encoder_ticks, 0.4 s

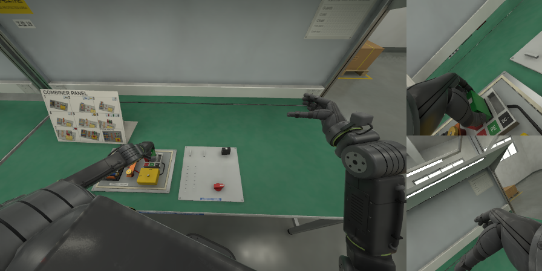R joints 22 24 -10 130 32 -60 85, 539 -108 1281, 42 87 -26, 91 -41 9, 81, tips 13 -10 103, 18 89 104, 3 90 105, -11 90 102, -24 88 86. L joints -28 54 1 114 14 -49 55, 396 412 926, 8 2 -100, -94 -34 -8, 26, tips 11 -12 104, 11 -64 105, 6 -38 52, -9 -36 47, -18 -35 42. Torso joints 884. Base. Camera 124 29 1549, 59 23 -77, 37 -93 0
2302,2323,1932,3524,2409,1366,3010,81,13,-10,103,18,89,104,3,90,105,-11,90,102,-24,88,86,1733,2664,2061,3350,2211,1489,2674,26,11,-12,104,11,-64,105,6,-38,52,-9,-36,47,-18,-35,42,884,0,0,2048

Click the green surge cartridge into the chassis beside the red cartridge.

2304,2322,1930,3522,2408,1366,3009,81,13,-10,103,18,89,104,3,90,105,-11,90,102,-24,88,86,1757,2639,2031,3306,2197,1518,2664,11,12,-35,99,15,-42,100,6,-38,52,-9,-35,47,-18,-35,42,884,0,0,2048
